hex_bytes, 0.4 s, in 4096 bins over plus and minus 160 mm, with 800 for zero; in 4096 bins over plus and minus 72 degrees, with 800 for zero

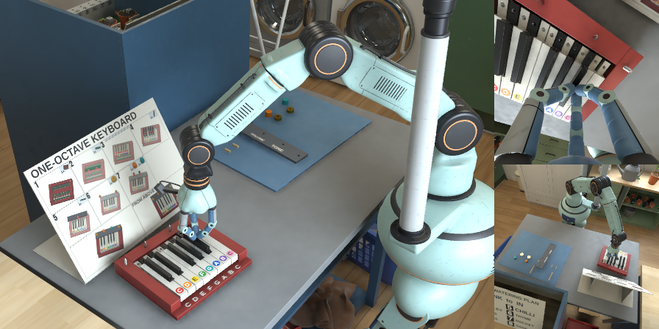R -111 1067 1188, -3 100 -3, 68 4 73, 0, tips 0 -11 146, 5 3 146, -6 3 146. Base. Camera 1140, 1 59 81, 100 -1 0

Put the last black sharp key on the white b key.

80180183E800800800FFF800800800800800800800800800800800800
